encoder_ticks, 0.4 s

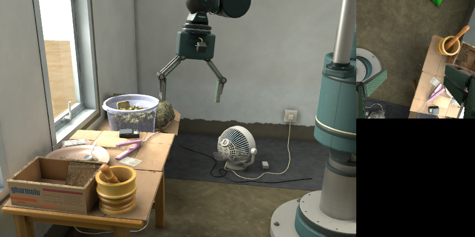R joints -76 31 150 4 83 103, 175 701 292, -5 14 -99, 45 89 10, 164. Torso joints 68. Camera -703 1375 642, 76 -54 -35, -58 -81 0
1178,2398,3753,2099,2992,3219,164,68

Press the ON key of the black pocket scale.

1178,2393,3747,2098,2993,3219,164,26
